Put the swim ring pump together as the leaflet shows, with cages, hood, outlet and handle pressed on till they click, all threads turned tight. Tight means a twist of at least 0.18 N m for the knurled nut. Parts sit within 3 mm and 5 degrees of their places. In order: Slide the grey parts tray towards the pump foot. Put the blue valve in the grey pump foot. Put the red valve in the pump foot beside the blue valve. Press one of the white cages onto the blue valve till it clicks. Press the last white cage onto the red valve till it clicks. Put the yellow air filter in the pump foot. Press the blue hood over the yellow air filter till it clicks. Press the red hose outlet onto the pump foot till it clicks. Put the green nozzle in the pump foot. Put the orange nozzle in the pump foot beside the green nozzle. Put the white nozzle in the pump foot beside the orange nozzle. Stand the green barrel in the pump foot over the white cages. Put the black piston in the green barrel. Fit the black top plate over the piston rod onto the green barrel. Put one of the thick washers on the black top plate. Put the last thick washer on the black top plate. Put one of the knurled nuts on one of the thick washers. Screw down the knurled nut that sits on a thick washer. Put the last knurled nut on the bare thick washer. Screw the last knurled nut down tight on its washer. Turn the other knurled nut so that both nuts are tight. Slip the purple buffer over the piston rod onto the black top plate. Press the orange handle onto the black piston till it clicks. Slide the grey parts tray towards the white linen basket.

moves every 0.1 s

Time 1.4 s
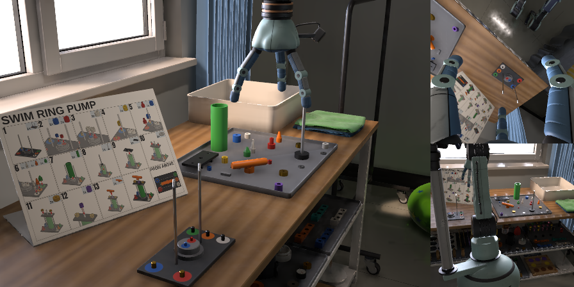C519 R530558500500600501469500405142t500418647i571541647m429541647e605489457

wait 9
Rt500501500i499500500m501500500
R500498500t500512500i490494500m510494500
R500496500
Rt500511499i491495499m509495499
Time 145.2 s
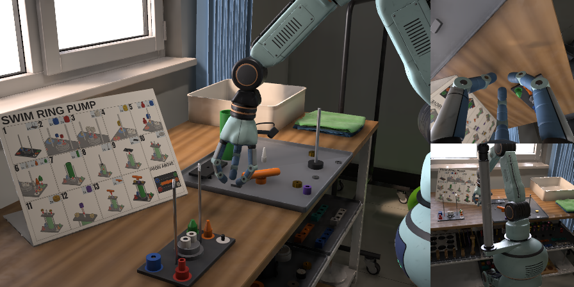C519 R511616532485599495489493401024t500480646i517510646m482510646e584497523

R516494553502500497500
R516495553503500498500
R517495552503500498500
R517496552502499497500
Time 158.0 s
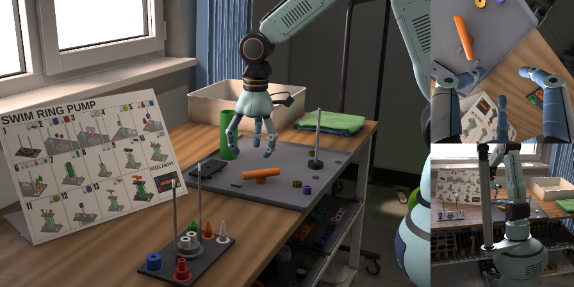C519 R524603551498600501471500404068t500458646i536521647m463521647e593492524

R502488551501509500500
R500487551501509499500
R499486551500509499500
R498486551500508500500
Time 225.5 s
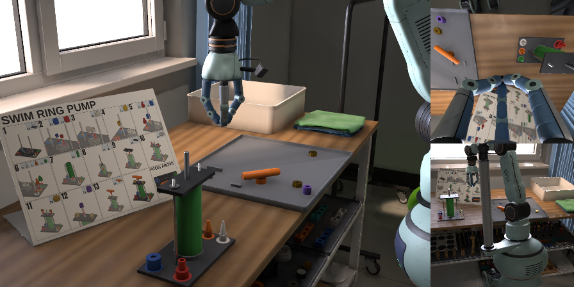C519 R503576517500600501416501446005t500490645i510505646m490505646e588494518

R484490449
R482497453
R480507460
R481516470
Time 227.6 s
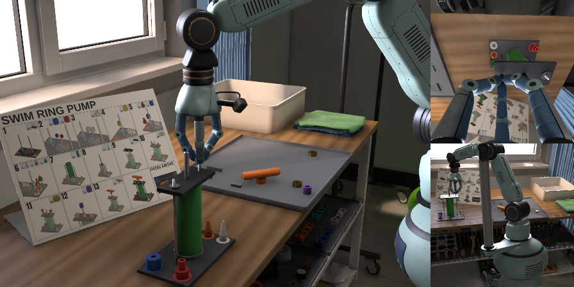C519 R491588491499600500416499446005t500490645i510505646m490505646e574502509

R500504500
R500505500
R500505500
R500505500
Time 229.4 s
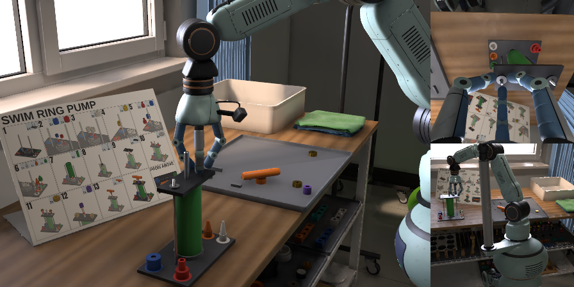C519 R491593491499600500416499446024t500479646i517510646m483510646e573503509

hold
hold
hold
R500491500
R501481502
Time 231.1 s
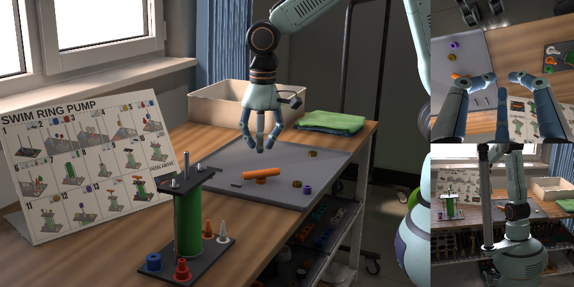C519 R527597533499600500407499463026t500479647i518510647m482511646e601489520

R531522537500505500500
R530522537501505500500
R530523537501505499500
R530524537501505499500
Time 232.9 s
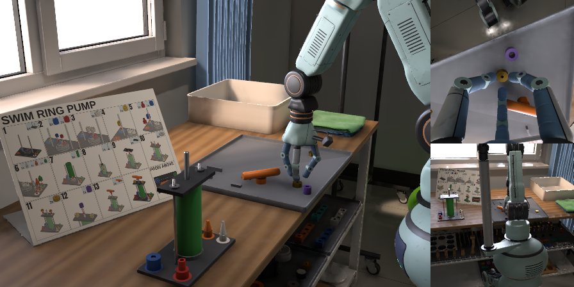C519 R557630570500600500402500481026t500479647i518510647m482511646e591496535

hold
R499506500t500495500i504502500m496502500
R499512500
R499513500
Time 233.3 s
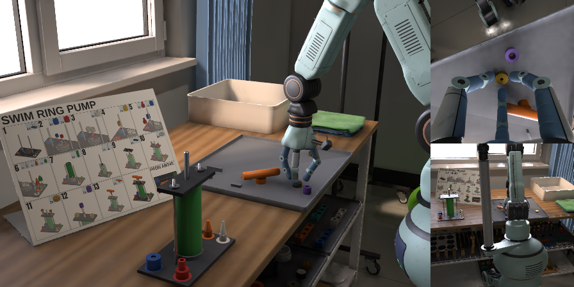C519 R556634570500600500402500481033t500475647i521512647m479512646e589497537

R500511500i502501500
R500506500
hold
R500500500
hold
Rt500505500i496498500m504498500
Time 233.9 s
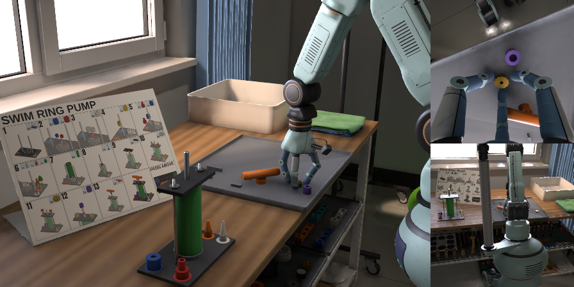C519 R556636570500600500402500481035t500474647i522512647m478513646e587498538

hold
Rt500505500i496498500m504498500
Rt500505500i495498500m504498500
Rt500505500i496498500m504498500
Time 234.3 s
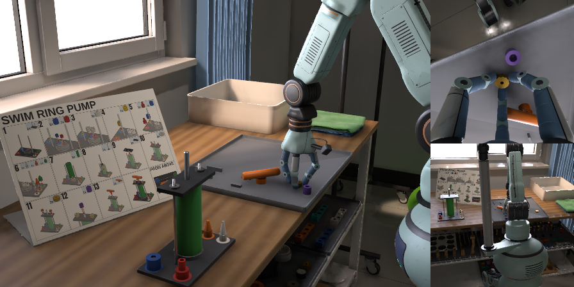C519 R556636570500600500402500481025t500480647i518510647m482511646e587498538

Rt500506500i496497500m504498500
Rt500503498i497498498m503498498
Rt500506497i493496496m507496496
Rt500508495i489494494m511493494
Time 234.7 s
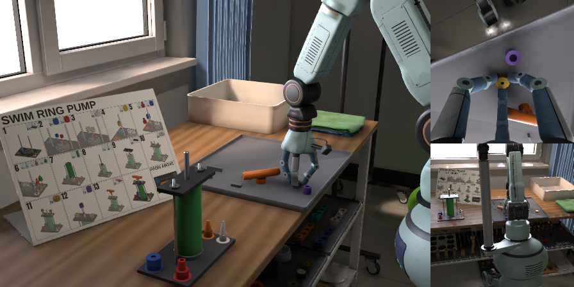C519 R556636570500600500402500481022t500482647i516510646m483510646e587498538

Rt500509496
hold
hold
R499490499
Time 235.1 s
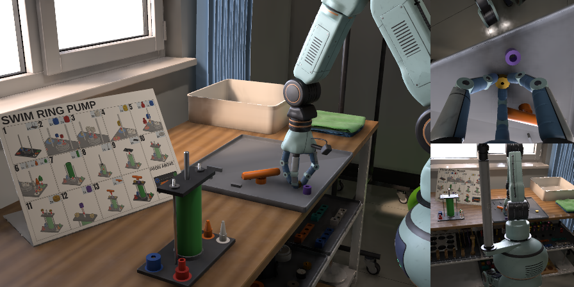C519 R556636570500600500402500481021t500483646i516509646m484510646e587498538

R496481499
R485476496500498500500
R472475492500497500500
R461476488500496499500
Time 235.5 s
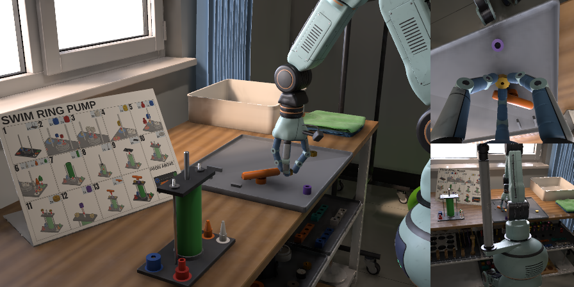C519 R547625568500600501402500478021t500483646i516509646m484510646e591495533

R456478485500496500500
R453478483499496500500
R454477482499496500500
R457476479500496500500
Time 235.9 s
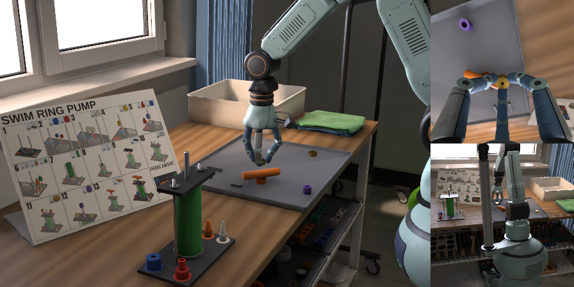C519 R528615560501600500404501472021t500483646i516509646m484510646e587496530

R461474475500496501500
R465472470499495501500
R469471467499495500500
R473470465499496500500
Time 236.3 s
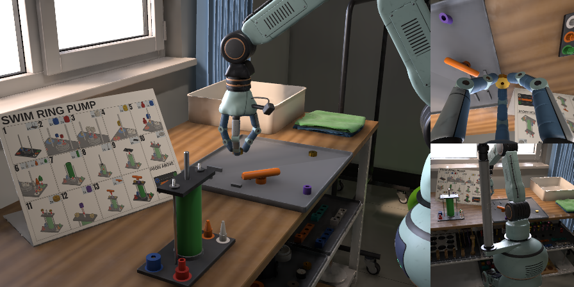C519 R513602547501600500406501466021t500483646i516509646m484510646e585496526

R475469463500496501500
R478469462500496501500
R480469460499496500500
R483470460499496500500
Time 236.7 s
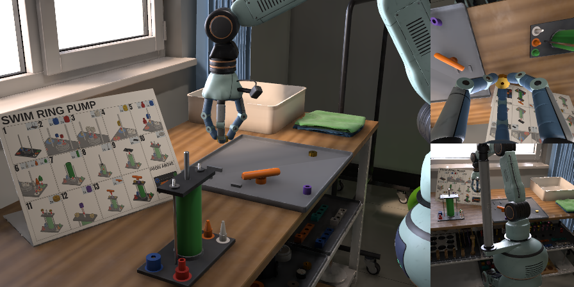C519 R503589529500600501408500460021t500483646i516509646m484510646e585496521

R484470459499496500500
R484470458499496500500
R483472457500496500500
R483474456500496500500
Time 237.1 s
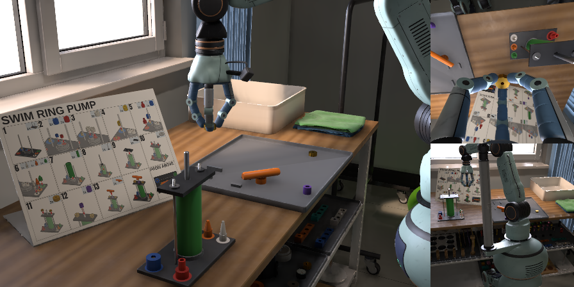C519 R496576511500600501411500455021t500483646i516509646m484510646e582497517

R483476455499495500500
R482481454499495500500
R481487452499496500500
R480496451500496500500
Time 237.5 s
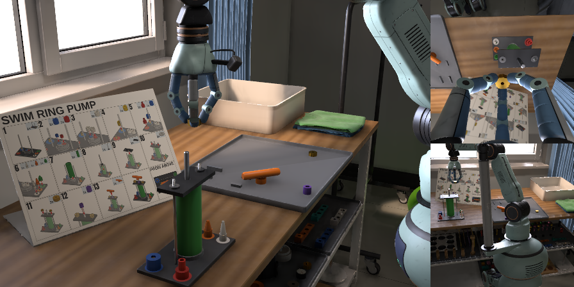C519 R488568490500600500414500449021t500483646i516509646m484510646e575502510

R480506452500496500500
R482515457499496500500
R485521464499497501500
R490524476499497501500
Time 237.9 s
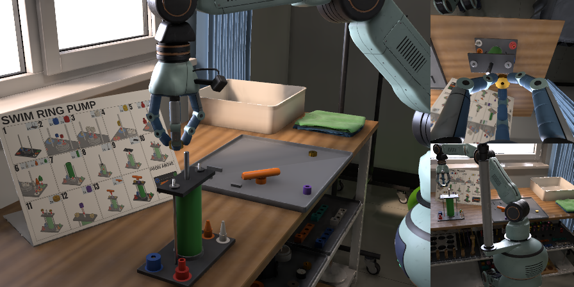C519 R481575472500600501417500444021t500483646i516509646m484510646e564511500

R494524486
R498520493500499500500
R500515498
R500507500
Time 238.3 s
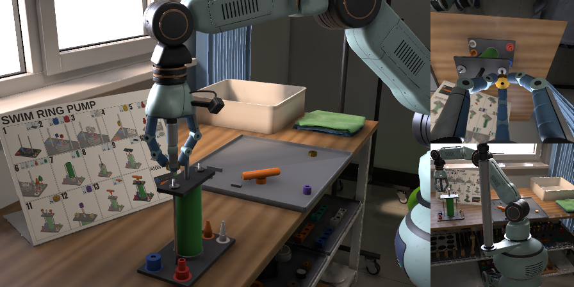C519 R480583470500600501418501443021t500483646i516509646m484510646e562513498

hold
hold
R500500500
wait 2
R500501500
R500503500t500507497i489495495m511493494
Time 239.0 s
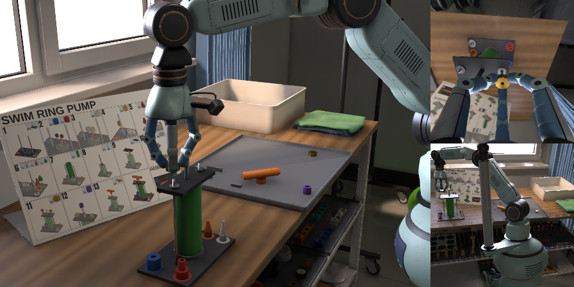C519 R480584470500600500418500443021t500483646i516509646m484510646e562513498

R501505501499500501500
R501506501
R500505500
R500506500
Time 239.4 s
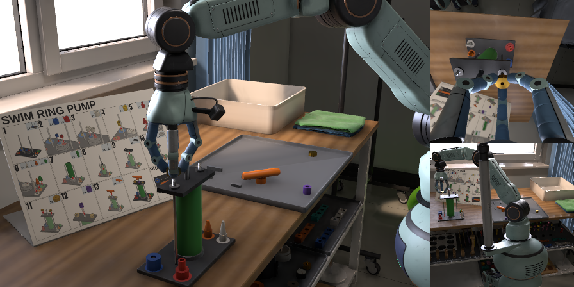C519 R480586470499600499418499443021t500482646i516510646m483510646e562513499

R500506500
R500505500500500501500
R500504500
R501503500
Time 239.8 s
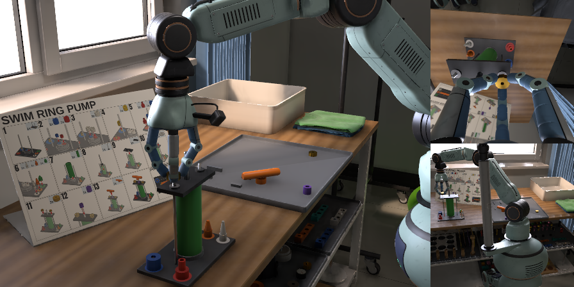C519 R480589470499600500418499443021t500482646i516510646m483510646e562513499

R500503500
R500503500
R500504500
R500504500
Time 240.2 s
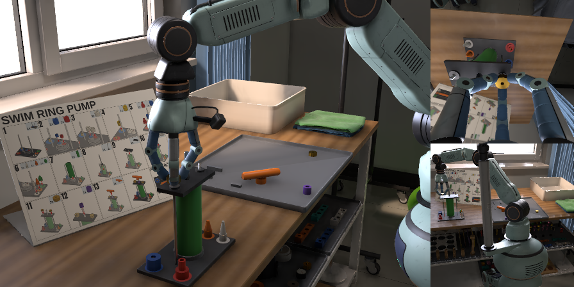C519 R480590470498600500418498443021t500482646i516510646m484510646e562513499

R500504500
R500503500
hold
hold
R500501500500521500500
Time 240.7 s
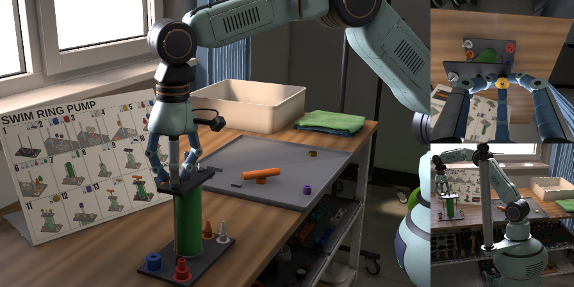C519 R481591470498600500418498443021t500482646i516509646m484509646e562513499

R500501500500542500500
R500501500500550499500
R500501500499551499500
R500501501499551500500
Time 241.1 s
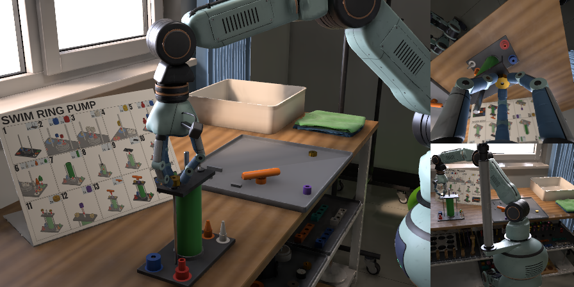C519 R480591470499600500400499509021t500482646i516509646m484510646e562513499

R500500501500547500500
R500500501500529500500
R500501501500511500500
hold
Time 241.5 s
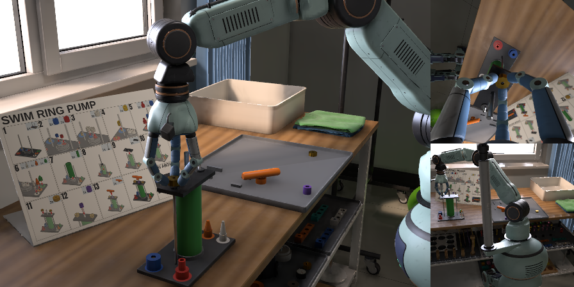C519 R480591470499600499414499552021t500482646i516509646m484510646e562513499

hold
R500500500500500500500
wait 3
Rt500507497i490497496m509494496
Rt500503499i496499499m504498499
Rt500499500i501500500m499500500
Rt500497500i502501500m498501500
hold
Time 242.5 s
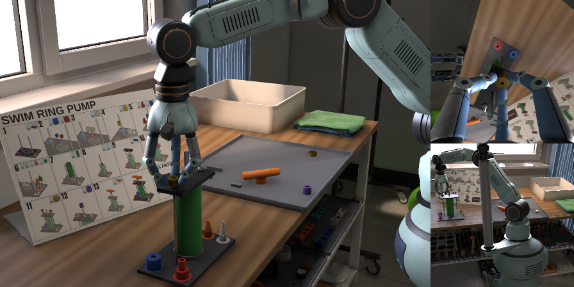C519 R480591470499600500415499552025t500480647i518510647m483511646e562513499

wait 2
Rm501499500
hold
R500496500
R500491500
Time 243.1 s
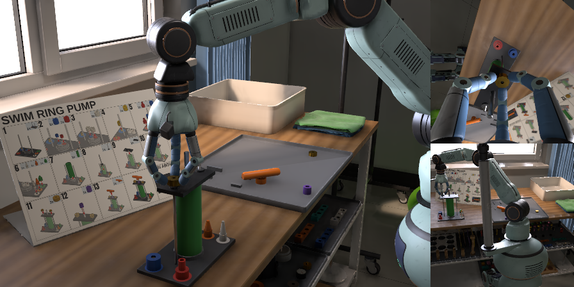C519 R480590470499600500415499552025t500479646i519510646m483511646e562513499

R500488500501499499500
R499487499503499498500t500499500m499500500
R499492498503500498500
R499497499i500501500
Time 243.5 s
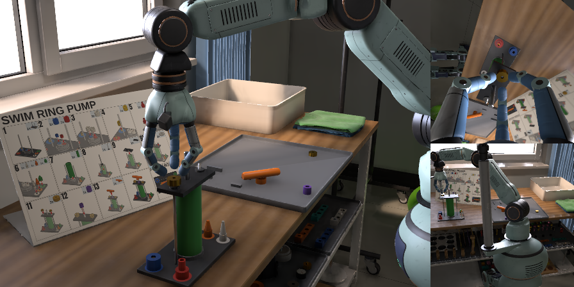C519 R480586469501600503414499552026t500479646i519510646m482510646e561514497

Rm499501500
hold
R500500500500499500500t500503500i497498500m502499500
R500500500500483500500t500505500i496497500m503498500
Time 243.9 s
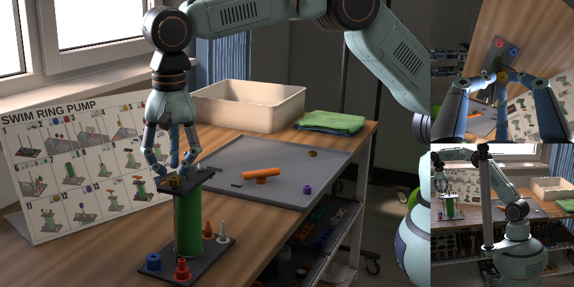C519 R480586470501600503412499548025t500480646i517510647m482511646e561515497

R500500500500463499500
R500500500499453499500t500505500i496497500m503498500
R500501500499450498500t500505500i496498500m503498500
R500500500499449498500i496498500m503498500
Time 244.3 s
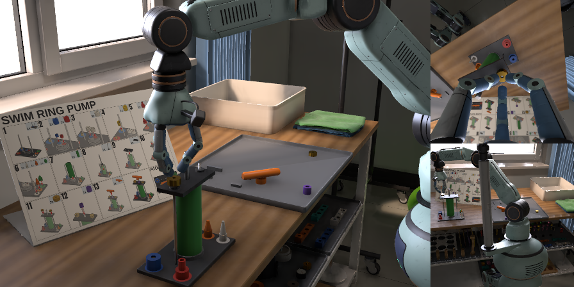C519 R480586470501600503402502480014t500486646i513507647m486508646e561514497

R500500500499449499500m504498500
R500500500499450499500t500503499i496498498m503498499
R500500500500450499500t500501500i499500500m501499500
R500500500500450499500m501499500
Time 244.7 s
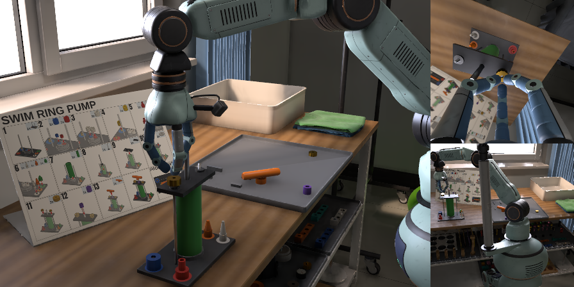C519 R480586470501600503443503418008t500489646i510506646m489507646e561514497

R500500500499450499500t500499501
R500500500499450499500
R500500500500450499500
R500500500500449499500
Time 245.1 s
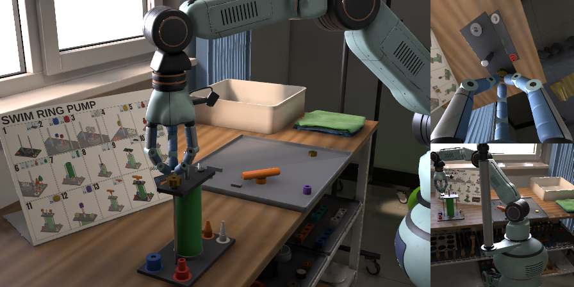C519 R480586470500600503515503401009t500488647i511506647m489506646e561514497

R500500500499449498500
R500500500499450498500
R500500500499450499500
R500500500499450499500
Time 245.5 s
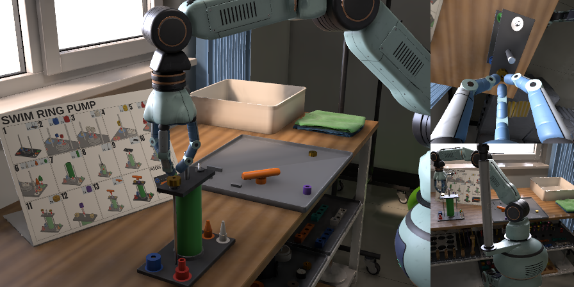C519 R480586470501600502579500439009t500488647i511506647m489506646e561515497

R500500500500450499500
R500500500500450499500
R500500500499450499500
R500502500499467499500
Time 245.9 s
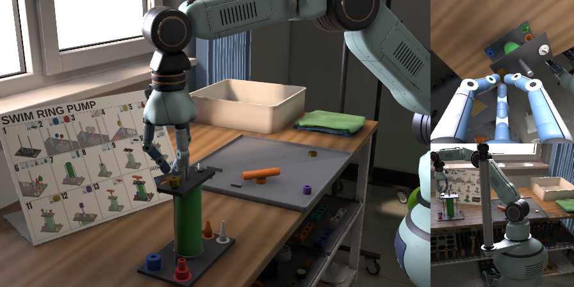C519 R480586470501600502600499507009t500488647i511506647m489506646e561515497

R500505500500487500500
R500505500
R501502500500500500500
hold
hold
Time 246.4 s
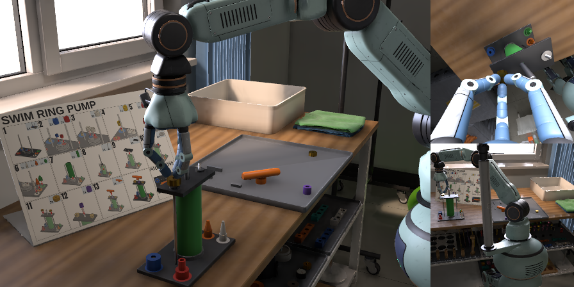C519 R480587470501600503599499512009t500488647i511506647m489506646e561515497

R499505500
R499509500500504500500
R500507500500523501500
R500505500501543501500m500500501
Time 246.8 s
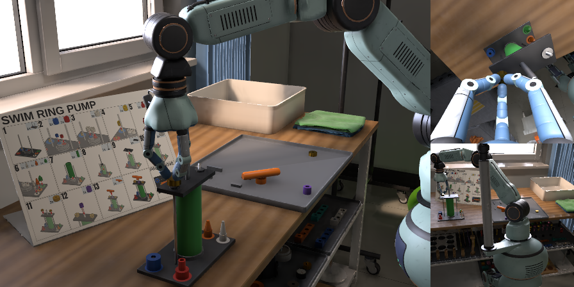C519 R480588470500600502600500497008t500488647i511506646m490506646e561515497

R499505500501553501500
R499505500501556501500
R500505500501555501500i500501501
R500505500501555501500m499501502
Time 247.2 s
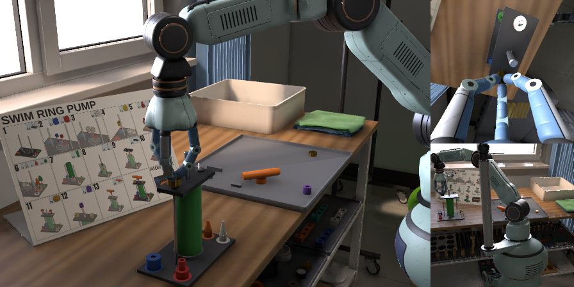C519 R480588470500600502568501426008t500488647i511505646m490506646e561515497

R500505500501556501500i500502501
R500505500501556501500i500503501m498501502
R500506500501555501500
R500506500501555501500
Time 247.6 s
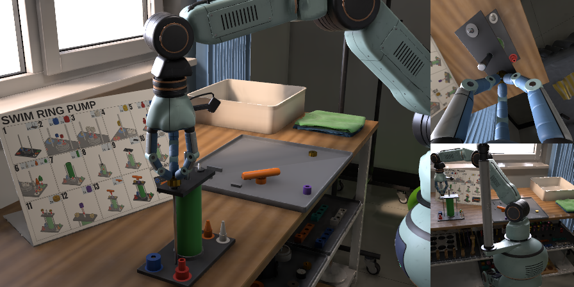C519 R480588470500600502491502400008t500487647i511505646m490506646e561514498

R500506500501556500500i500504501
R500505500501555500500m497501501
R500505500501556501500i500505501
R500505500501556501500
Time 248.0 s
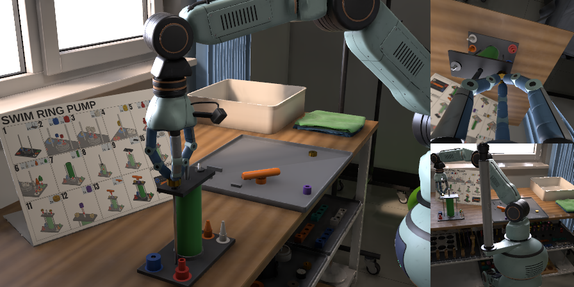C519 R480588470500600503421502439008t500487647i510505646m490506646e561515497

R500505500501556501500m497501502
R499505500501556501500i501505502m497500502
R500505500501555501500
R500505500500556501500i502505502m496500502
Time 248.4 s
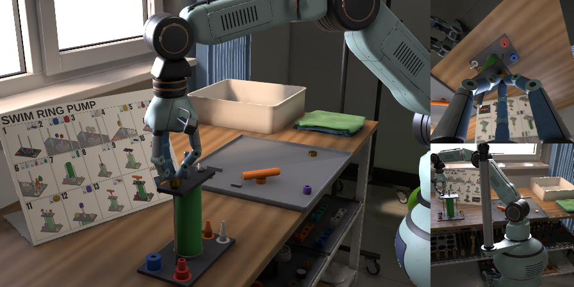C519 R480588470500600503400500507008t500487647i510505646m490507646e561515497

R500505500500556501500i502505502
R500505500501556500500
R500505500501555500500i503505502
R500505500501556501500
